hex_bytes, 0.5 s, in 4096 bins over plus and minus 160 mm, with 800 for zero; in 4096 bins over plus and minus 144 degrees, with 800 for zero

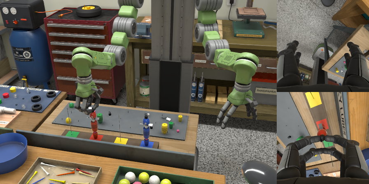R -236 703 1066, 0 100 -1, -50 -1 -87, 7, tips 18 -12 131, 18 11 131, -18 5 129, -18 -6 129. L 392 709 986, 1 100 0, -95 1 -31, 126, tips 18 74 147, 18 -74 147, -18 -74 147, -18 74 147. Base. Camera 871, -1 50 87, 100 2 0

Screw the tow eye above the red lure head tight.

7FF7AC8088007FD90DFFF7F77AF8417FA8778638008708668007A6852800800800800800800000800800800800800800800800800800800800800800800
